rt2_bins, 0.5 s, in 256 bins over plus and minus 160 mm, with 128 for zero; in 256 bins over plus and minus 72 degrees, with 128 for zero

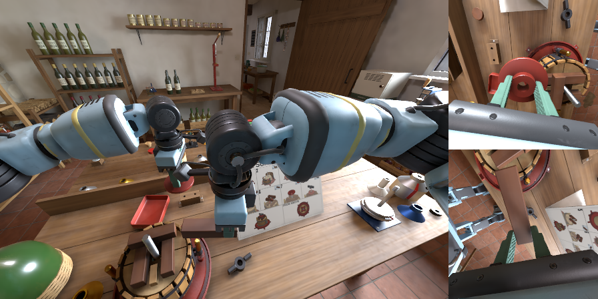R 346 -11 321, 0 0 -100, 100 1 0, 29. L 504 140 301, 0 0 -100, -100 -1 0, 41. Base. Camera 170 -3 636, 82 0 -57, 0 -100 0

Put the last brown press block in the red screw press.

0 128 128 128 128 128 128 255 128 128 128 128 128 128 184 103 160 152
